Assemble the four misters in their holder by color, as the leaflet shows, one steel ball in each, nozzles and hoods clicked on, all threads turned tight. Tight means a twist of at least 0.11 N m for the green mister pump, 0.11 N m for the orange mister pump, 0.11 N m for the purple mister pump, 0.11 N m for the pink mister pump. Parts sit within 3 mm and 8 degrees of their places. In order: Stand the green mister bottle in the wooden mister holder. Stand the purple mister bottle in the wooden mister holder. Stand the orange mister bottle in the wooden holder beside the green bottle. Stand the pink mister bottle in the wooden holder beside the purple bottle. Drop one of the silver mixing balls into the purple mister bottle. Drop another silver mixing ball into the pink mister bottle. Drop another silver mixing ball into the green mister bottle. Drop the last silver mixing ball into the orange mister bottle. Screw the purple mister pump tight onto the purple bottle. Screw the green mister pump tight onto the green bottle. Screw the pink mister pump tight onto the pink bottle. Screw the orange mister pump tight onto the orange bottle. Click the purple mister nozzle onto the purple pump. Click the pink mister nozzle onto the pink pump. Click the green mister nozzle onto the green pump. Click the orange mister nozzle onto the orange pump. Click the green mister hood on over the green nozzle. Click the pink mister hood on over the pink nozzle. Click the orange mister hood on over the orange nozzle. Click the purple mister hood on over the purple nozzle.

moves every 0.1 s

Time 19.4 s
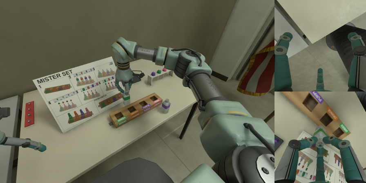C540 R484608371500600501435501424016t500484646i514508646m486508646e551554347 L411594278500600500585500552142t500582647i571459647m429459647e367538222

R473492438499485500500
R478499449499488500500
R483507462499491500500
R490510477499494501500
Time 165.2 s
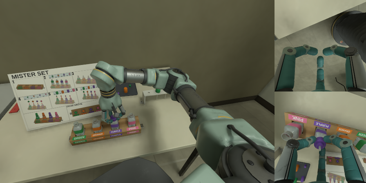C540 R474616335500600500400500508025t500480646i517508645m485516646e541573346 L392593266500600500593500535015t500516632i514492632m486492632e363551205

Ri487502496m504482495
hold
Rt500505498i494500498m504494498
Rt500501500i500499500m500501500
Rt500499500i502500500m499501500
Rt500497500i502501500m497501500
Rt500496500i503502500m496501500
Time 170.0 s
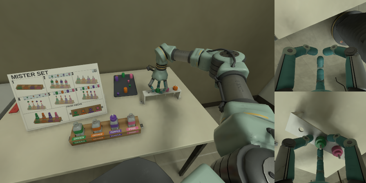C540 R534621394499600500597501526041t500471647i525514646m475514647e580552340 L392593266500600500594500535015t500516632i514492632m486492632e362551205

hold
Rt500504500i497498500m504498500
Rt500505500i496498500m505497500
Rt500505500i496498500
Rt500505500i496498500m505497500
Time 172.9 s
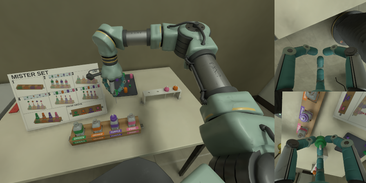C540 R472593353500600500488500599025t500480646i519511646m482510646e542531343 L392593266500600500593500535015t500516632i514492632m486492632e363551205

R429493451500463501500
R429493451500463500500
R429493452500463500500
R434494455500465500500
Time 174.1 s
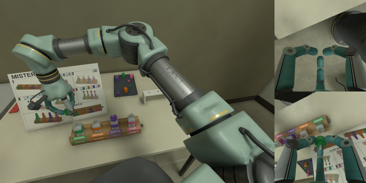C540 R432594326500600500422500563025t500480646i519510646m482510646e502529331 L392593266500600500594500535015t500516632i514492632m486492632e363551205

hold
R503507500
R504516501
R504531501
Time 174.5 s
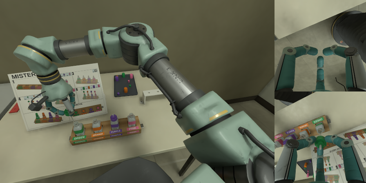C540 R432595326500600500422500563025t500480646i519510646m483510646e503531332 L392593266500600500593500535015t500516632i514492632m486492632e363551205

R503540501
R502544500
R502540499
R501531499
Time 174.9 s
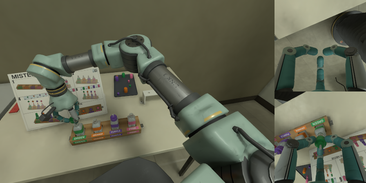C540 R433609327500600500422501563025t500480646i519510646m483510646e502539333 L392593266500600500594500535015t500516632i514492632m486492632e363551205

R501522499500504500500
R501512499500524500500
R502506500500547500500e499515502
R502505499500566500500i487495495m509495497e501517503
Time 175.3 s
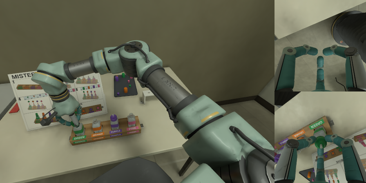C540 R432614327500600500436500577025t500480646i521510646m484511645e501543334 L392593266500600500593500535015t500516632i514492632m486492632e363551206

R502504500500575500500
R501500499500577500500
R502500499500578500500
R501500499500578500500
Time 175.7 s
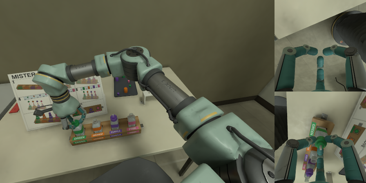C540 R432615326500600500515500599025t500480646i519511646m483510646e502547335 L392593266500600500594500535015t500516632i514492632m486492632e363551205

R501500500500578500500
R501500500500577500500e500516501
R501500500500577500500
R502500499500577500500
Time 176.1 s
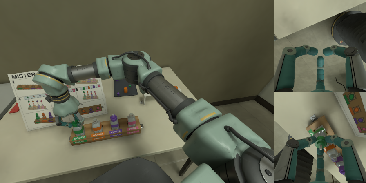C540 R432615326500600500585500553025t500480646i519511646m483510646e502551336 L392593266500600500593500535015t500516632i514492632m486492632e363551205

R501500499500578500500
R501500500500578500500
R501500500500578500500e498518499 Le500500501
R502500500500578500500
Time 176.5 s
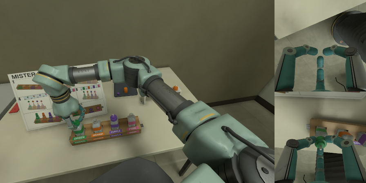C540 R432615327500600500595500470025t500480646i519511646m483510646e502555336 L392593266500600500593500535015t500516632i514492632m486492632e363551205

R502500499500577500500
R502500499500577500500
R502500499500577500500
R502499499500578500500e495521496
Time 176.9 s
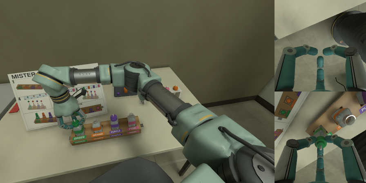C540 R432615327500600501540501408025t500480646i519511646m483510646e502560336 L392593266500600500594500535015t500516632i514492632m486492632e363551205

R502499499500578500500
R502500499500578500500
R502500499500577500500
R502500499500576500500
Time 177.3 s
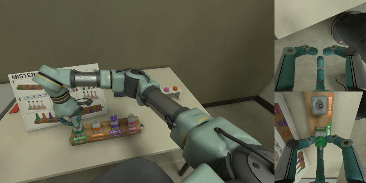C540 R432615327500600501456501410025t500480646i519511646m482510646e501567334 L392594266500600500594500535015t500516632i514492632m486492632e363551205

R502499499500575500500
R502499499500574500500e497509497
R502499499500572500500
R502499499500555500500
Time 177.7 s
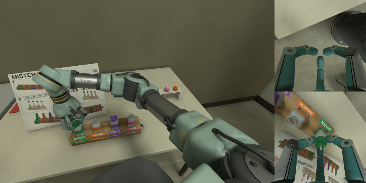C540 R432615327501600500404501472025t500480646i519511646m482510646e501571334 L392593266500600500593500536015t500516632i514492632m486492632e363551205

R501499499500533500500
hold
hold
hold
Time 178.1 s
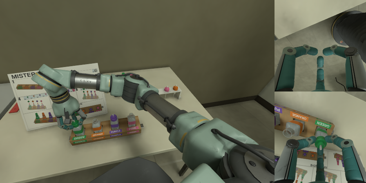C540 R432615326501600500400501501025t500480646i519511646m482510646e500572333 L392593266500600500593500535015t500516632i514492632m486492632e363551205

hold
R502499500500497500500t500505498i492496497m507497497e501495501
R502499500500490500500t500501500i499499500m501499500e501491502
R502499500500471500500t500499500i501501500m499501500e503478505
R501499499500451500500t500497500i502501500m498501500
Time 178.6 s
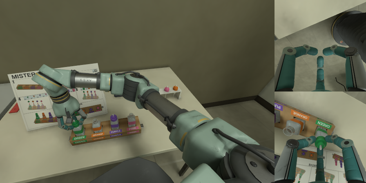C540 R433615327501600500400501490027t500479646i520512647m481510647e501569334 L392593266500600500594500535015t500516632i514492632m486492632e363551205

R501499499499436500500t500496500i503501500m497502500
R501499499499430500500i503501500
R501498500499428501500i501501500m498502500
R501498500500428501500t500499500m498501500
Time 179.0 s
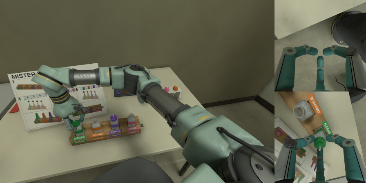C540 R432615326501600500433501426034t500475646i523513647m478512647e502562335 L392593266500600500594500535015t500516632i514492632m486492632e363551205

R501498500500428501500t500498500i501500500
R502499499500428500500i501500500m499501500
R502498499500427500500
R502498500500427500500
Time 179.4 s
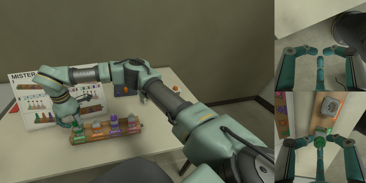C540 R432615326500600500507500400037t500474646i523513647m477513647e502556336 L392593266500600500594500535015t500516632i514492632m486492632e363551205

R501498500500427500500
R501498500500427500500
R501499499500427500500e497491498
R501498499500427500500
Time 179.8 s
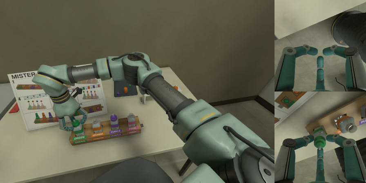C540 R432615327500600501578500437037t500473646i523513647m477514647e502551335 L392593266500600500593500535015t500516632i514492632m486492632e363551205

R502499499500428500500
R502498500500428500500
R502498500500428500500
R502499499499427500500
